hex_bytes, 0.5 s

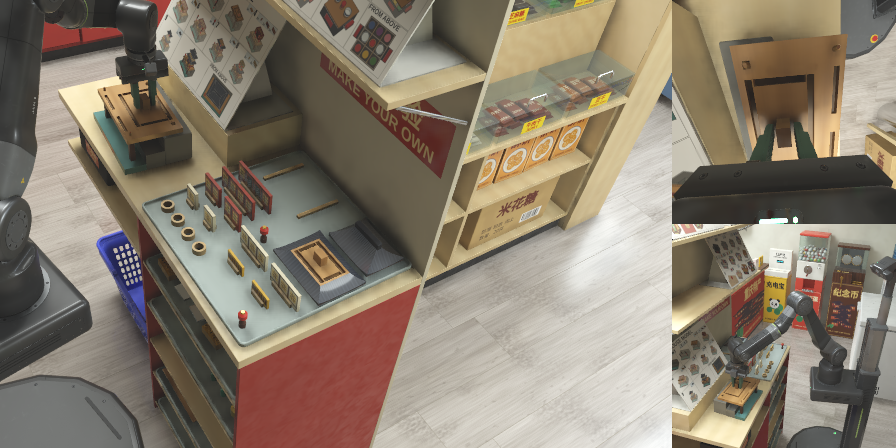R -333 1069 1470, 0 100 0, -87 0 -50, 27. Base. Camera 1179, 9 69 72, 99 -12 0

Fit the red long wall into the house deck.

84F7E16C97F97EA7E2B48800800800
